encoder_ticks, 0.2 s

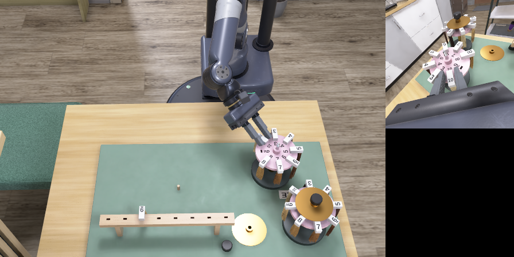R joints 11 23 91 66 50 85, 592 53 144, 59 59 -55, 71 -71 0, 24. Torso joints 268. Base. Camera 1304 -160 1144, -60 1 -80, 1 100 0
2176,2305,3086,2794,2614,3020,24,268,0,0,2048

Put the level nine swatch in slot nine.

2179,2297,3085,2787,2620,3029,24,268,0,0,2048
